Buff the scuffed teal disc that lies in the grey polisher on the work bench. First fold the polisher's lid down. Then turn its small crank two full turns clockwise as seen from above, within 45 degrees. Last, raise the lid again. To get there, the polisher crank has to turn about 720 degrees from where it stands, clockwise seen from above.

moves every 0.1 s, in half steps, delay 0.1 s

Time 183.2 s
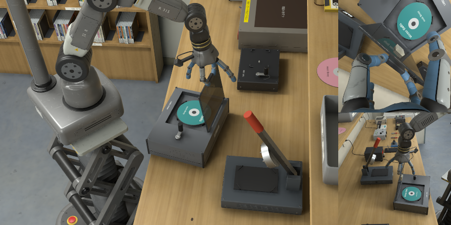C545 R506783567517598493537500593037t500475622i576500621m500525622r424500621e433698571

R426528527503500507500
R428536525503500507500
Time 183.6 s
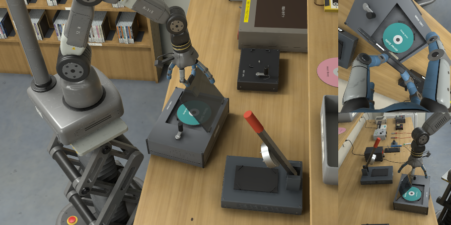C545 R490791573513599495537500593037t500475622i576500621m500526622r424500621e427695572

R444560518501500506500
R455562514
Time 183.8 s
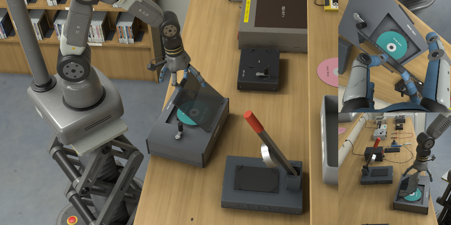C545 R484797575511599495537500593037t500475622i576500621m500526622r424500621e427696573

R463562511503500505500
R472556507503500505500
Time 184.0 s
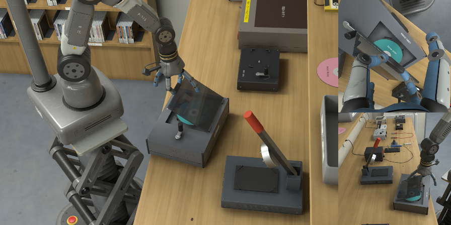C545 R480805577510599496537500593037t500475622i576500621m500526622r424500621e430697574

R479550504501500504500
R486544501501500504500
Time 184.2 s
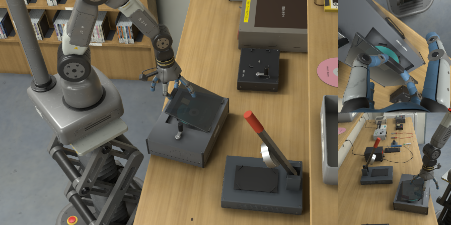C545 R477811578509600497537500593037t500476622i576500621m500526622r424500621e434699575

R490538500501500504500
R492530499
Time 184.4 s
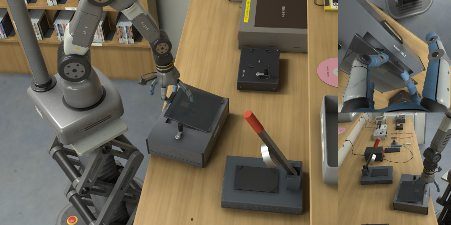C545 R476815579508600497537500593037t500476622i576500621m500526622r424500621e437701575

R494526497
R496524497
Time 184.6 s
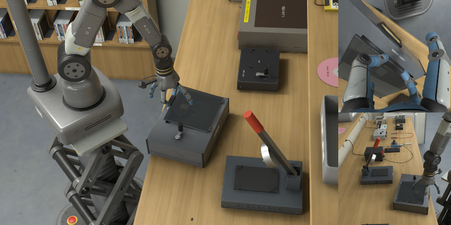C545 R475819579507600497537500593037t500476622i576500621m500526622r424500621e440702576

R496522497t500530482
R496516497
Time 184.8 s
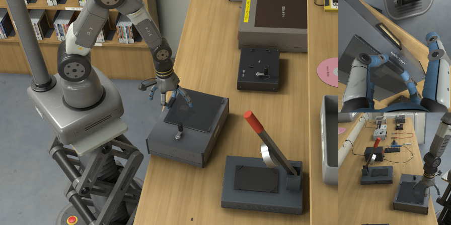C545 R475821579508600497537500593037t500476621i576500621m500526622r424500621e441703576

hold
hold
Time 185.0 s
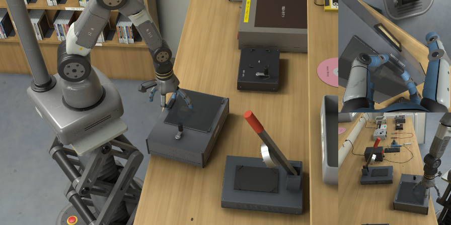C545 R475822579508600497537500593037t500476621i576500621m500526622r424500621e442703576

R499500496t500525487m500462476
R499496496t500510496m500483494
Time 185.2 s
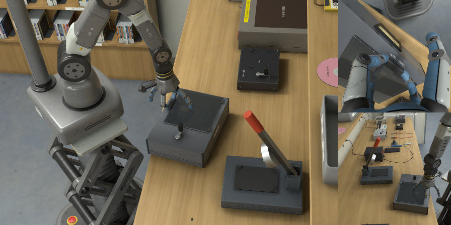C545 R475822579507600497537500593037t500476621i576500621m500526622r424500621e442703576

R499496496500500502500t500499500m500500501
R499496496t500497500m500502500
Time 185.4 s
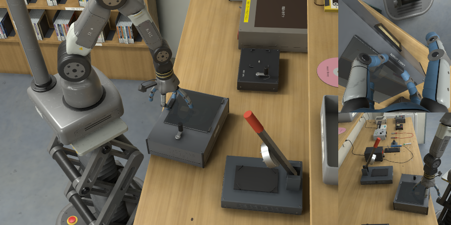C545 R475821579507600497537500593039t500475622i576500621m500527623r424500621e441703576

R498490498t500495500m500504500
R500482498m500502499
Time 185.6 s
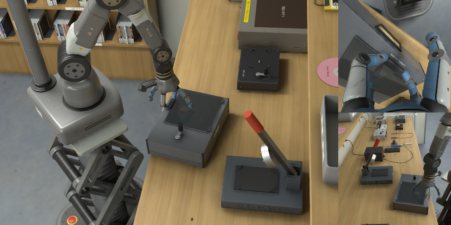C545 R475821579507600497537500593044t500473622i576500621m500530623r424500621e441703576

R500470498t500498500
R501460496t500502501i520500487m500495500r480500487
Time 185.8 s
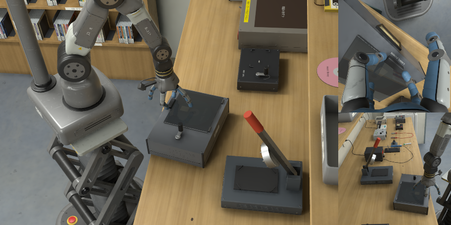C545 R475818579507600497537500593047t500470622i576500621m500531623r424500621e438701576

R501460492502500502500t500502501m500496500
R501464486t500502501
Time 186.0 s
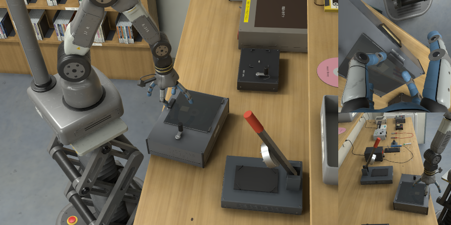C545 R475813578506600498537500593043t500472623i588500614m500528623r412500614e435699575

R501470474t500503500m500496500
R499474463502500502500t500504500m500496500
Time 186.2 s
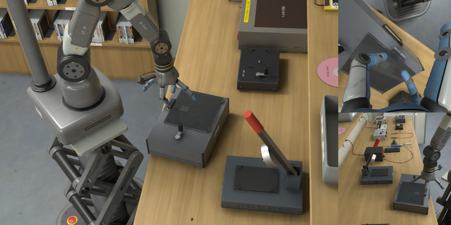C545 R475810576506600498537500593041t500473623i595500609m500527623r405500609e432698573

R500478455t500504500m500496500
R499484453500500502500t500504500m500496500
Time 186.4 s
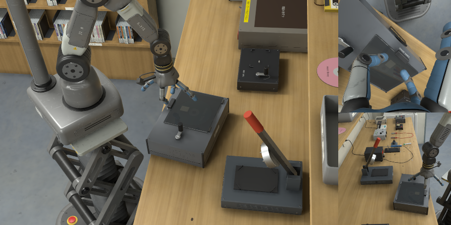C545 R475808571505600499537499593035t500476623i596500609m500524623r404500609e431697571

R499488451500500502500t500504500m500496500
R501490451502500502500t500504500m500496500
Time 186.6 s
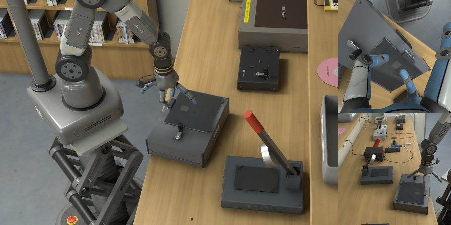C545 R475807566504600499537500593031t500478623i596500609m500522623r404500609e430697569

R501492451502500502500t500504500m500496500
R499494451t500504500m500496500
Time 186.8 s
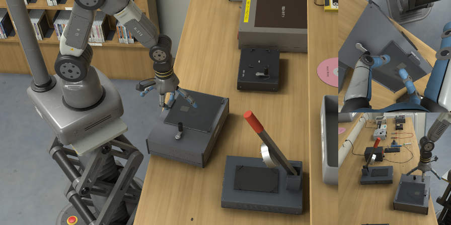C545 R475806561503600500537499593027t500480623i596500609m500520623r404500609e430697567

R499496451500500502500t500504500m500496500
R499498451499500504500t500504500m500495500
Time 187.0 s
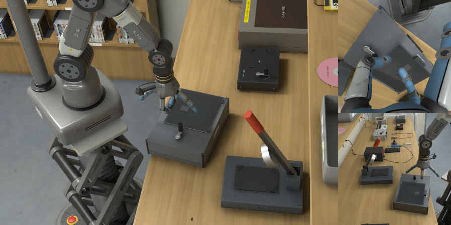C545 R475805555502600500537499593022t500483623i596500609m500518623r404500609e430697565

R500500455t500504500m500495500
R499502461500500502500t500504500m500495500
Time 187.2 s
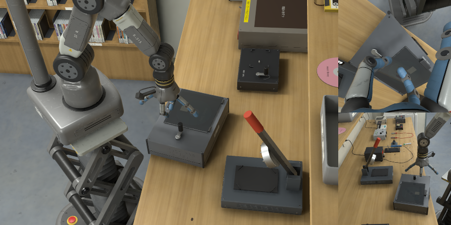C545 R475806550501600500537500593017t500485623i596500609m500515623r404500609e431697563

R498502469t500504500m500495500
R498502475502500500500t500504500m500495500
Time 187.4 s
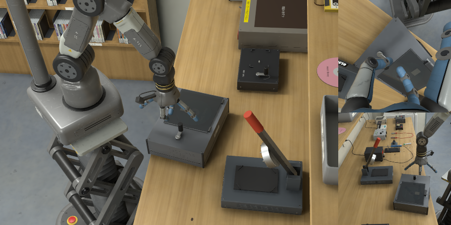C545 R475806547500600500537500593012t500487623i596500609m500513623r404500609e431698561

R499502482t500504500m500495500
R500502488500500502500t500504500m500495500
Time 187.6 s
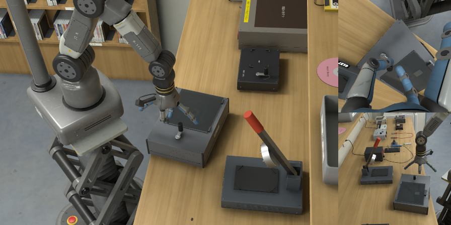C545 R475806545500600501537499593007t500490623i596500609m500510623r404500609e432698560

R499502494t500504501m500495500
Rt500504501m500494500
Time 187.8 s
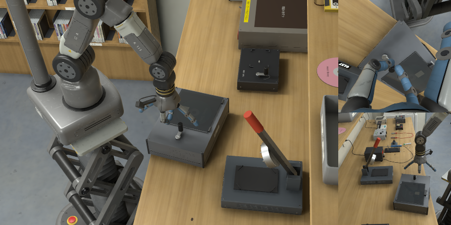C545 R475807544499600500537500593002t500492623i596500609m500508624r404500609e433699560

Rt500505500
Rt500504498m500493497
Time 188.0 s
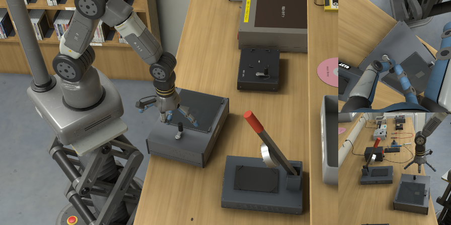C545 R474807544499600500537500593000t500494624i596500609m500505624r404500609e433699559

R500500498t500516490i498500502m500477484r502500502
R500516500t500520486i495500504m500471477r505500504
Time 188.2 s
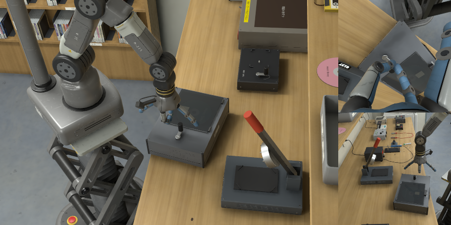C545 R475807544499600500537500593000t500495623i596500609m500504623r404500609e433699559

R502532502t500513492m500481487
R505538505t500505497i495500504m500492495r505500504
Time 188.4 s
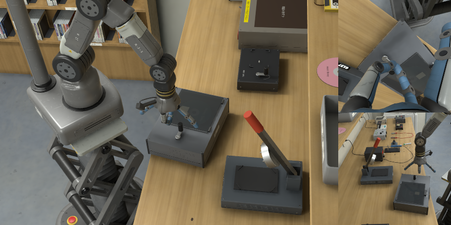C545 R475811544499600500537500593000t500496623i592500611m500503623r408500611e435700559

R510534510t500502498i495500504m500496497r505500504
R523520517t500502498i495500504r505500504
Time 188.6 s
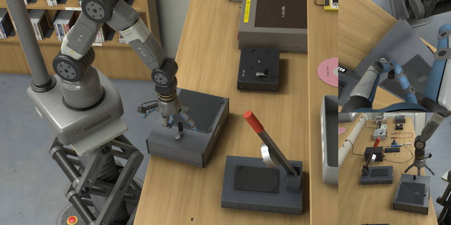C545 R476815545499600500537500593000t500495623i590500613m500504623r410500613e439702558

R537506519i494500504r506500504
R544500512
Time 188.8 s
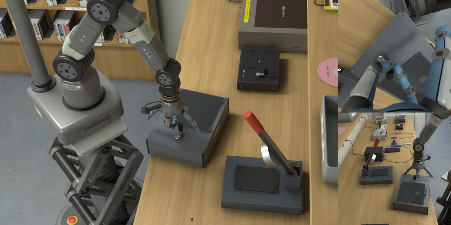C545 R480816547499600500537500593000t500494623i587500616m500504623r413500616e441704559

R544498502t500503498i498500501r502500501
R539498487t500513491i501500500m500481486r499500500
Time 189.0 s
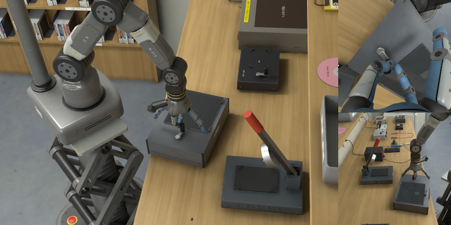C545 R485816548499600500537500593000t500494623i585500617m500504623r415500617e444706559

R531498475t500524481i500500501m500467469r500500501
R519498463t500530472i496500502m500461454r504500502
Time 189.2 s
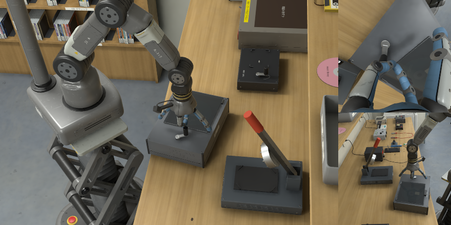C545 R488816546499600500537500593000t500496622i587500616m500503622r413500616e446707558

R506498454t500529473i498500501m500461455r502500501
R489500451
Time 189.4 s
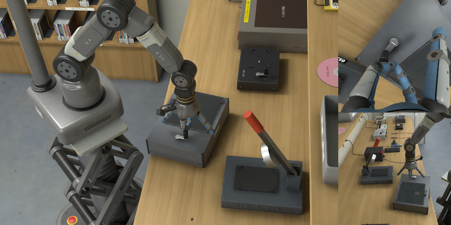C545 R489815541499600500537500593000t500497621i583500619m500504622r417500618e446708556

R477500451t500528475i497500502r503500502
R463498459t500522481i494500503m500464464r506500503
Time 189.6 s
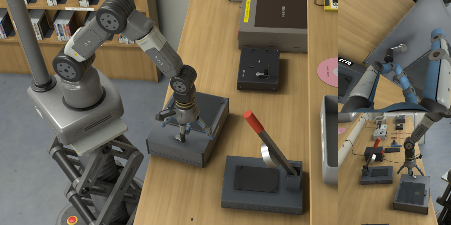C545 R487816535499600500537500593000t500499620i584500618m500505623r416500618e445708553

R455498467t500516487m500470473
R449498478t500509493i494500503m500477483r506500503
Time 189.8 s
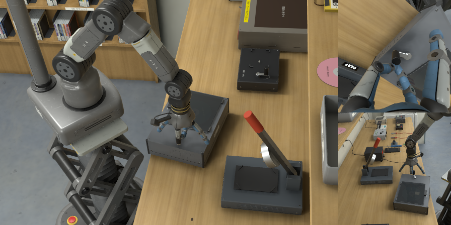C545 R483816532500600500537500593000t500499620i579500620m500505623r421500620e443707551

R451498491t500503497i494500503m500487491r506500503
R456498508t500512491m500476481
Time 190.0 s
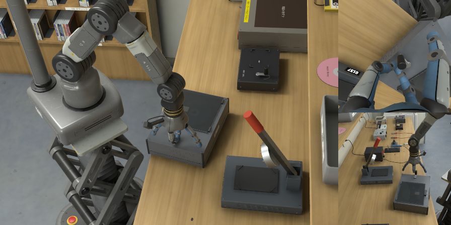C545 R477816531500600500537500593000t500496621i576500622m500504623r424500622e440705551

R461498521t500522482i498500500m500466467r502500500
R474498532t500526477i501500499m500463460r500500499
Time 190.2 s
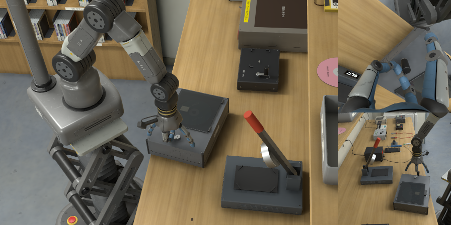C545 R473815533500600500537500593000t500496621i574500623m500503622r426500623e438704552

R486498542t500528474i501500499m500461455r499500499
R503498547t500528475
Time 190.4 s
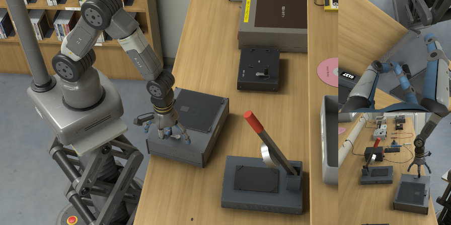C545 R472815537500600500537500593000t500498620i574500622m500504622r426500622e437702554

R518500548r499500500
R533500543t500523479i498500501m500462458r502500501
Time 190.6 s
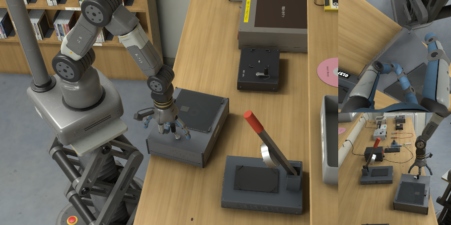C545 R473816542499600500537500593000t500501619i575500622m500505623r425500622e438702557

R542498536t500516486i494500502m500466468r506500502
R546498525t500510491m500473478
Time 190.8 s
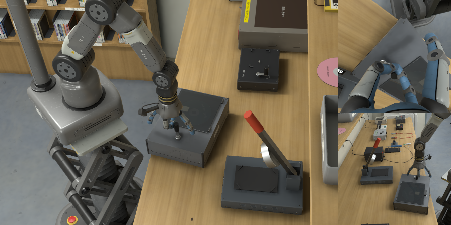C545 R478816547499600500537500593000t500500619i573500623m500505623r427500623e440703559

R549498511t500504495i494500502m500482487r506500502
R543500496t500513489i499500500m500472476r501500500
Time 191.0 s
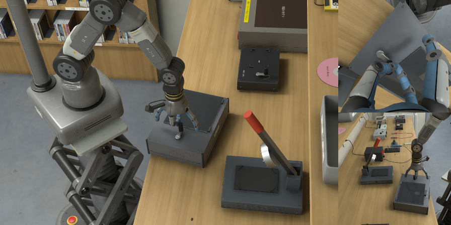C545 R483815548499600500537500593000t500497620i569500624m500504623r431500624e443705559

R538500483t500521482i503500499m500466465r497500499
R528498469t500525479i505500498m500463460r495500498
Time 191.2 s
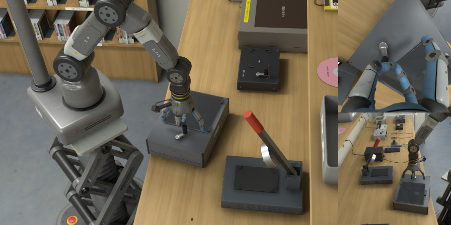C545 R488816547499600500537500593000t500498619i569500624m500504622r431500624e445707559

R516498460t500526477i505500498m500461455r495500498
R499500453i504500499m500460454
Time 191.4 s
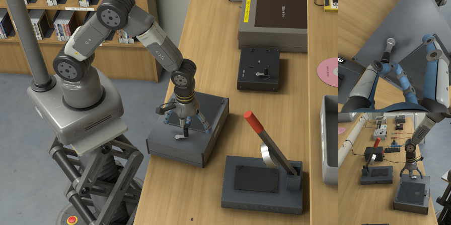C545 R490815543499600500537500593000t500501618i572500623m500505623r428500623e446708556

R483500450t500523479r498500499
R470498454t500521482i499500501m500461458r501500501
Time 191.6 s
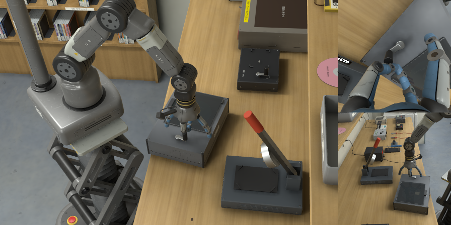C545 R488816537499600500537500593000t500501618i575500622m500505623r426500622e446708554

R461498460t500516487i494500502m500467469r504500502
R454498471t500510492i494500502m500474479r505500502
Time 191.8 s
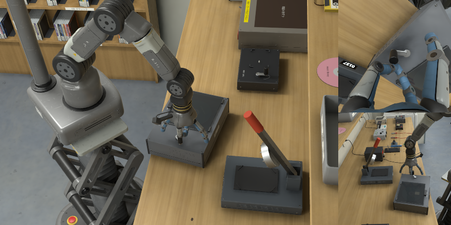C545 R484816533499600500537500593000t500501618i573500623m500505623r427500623e444707552

R450498483t500504496i494500502m500482488r506500502
R452498497t500497500i494500502m500492495r506500502
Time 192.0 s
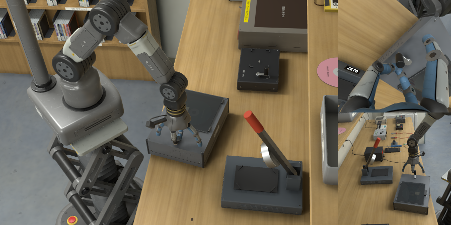C545 R479816531500600500537500593000t500499619i569500624m500505623r430500624e441706551

R457498512t500507494i502500499m500480485r498500500
R467498526t500517486i507500497m500468471r493500498
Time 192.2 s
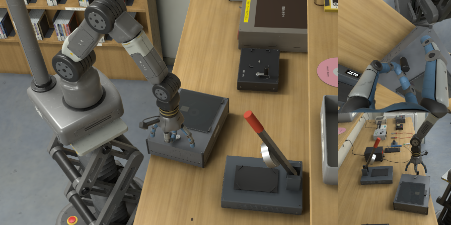C545 R475816532500600500537500593000t500497619i567500625m500505623r433500625e439704551

R477498536t500524480m500463460r492500497
R494500544t500526478i506500498m500461455
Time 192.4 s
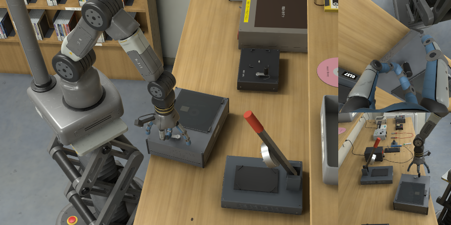C545 R472815535500600500537500593000t500500618i572500623m500504623r427500623e437703553

R508500546m500460454
R522498547t500523480
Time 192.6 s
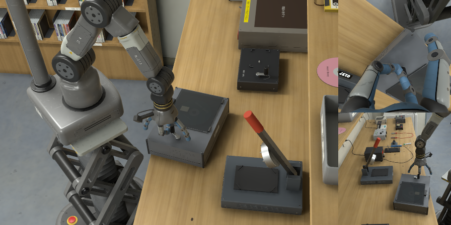C545 R473816541499600500537500593000t500501617i575500622m500505623r425500622e438702556

R533498543m500460454
R535500531t500517484i495500502m500464463r505500502
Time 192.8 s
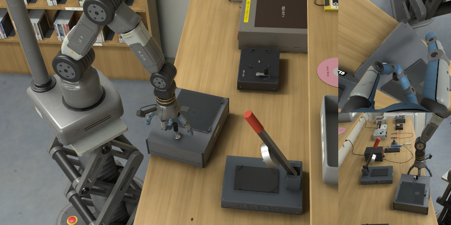C545 R476815545499600500537500593000t500502618i576500622m500505623r425500622e439703558

R531500518t500512489i494500502m500470474r506500502
R519498508i494500502m500469473r506500502
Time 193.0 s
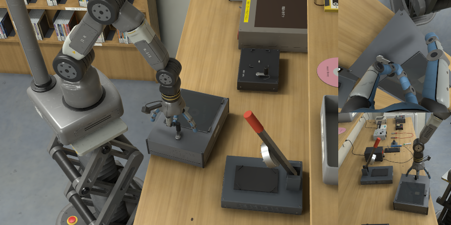C545 R480816548499600500537500593000t500501618i573500623m500505623r428500623e441704559

Rt500513490i498500501m500469474r502500501
Rt500514490i502500500m500468473r498500500
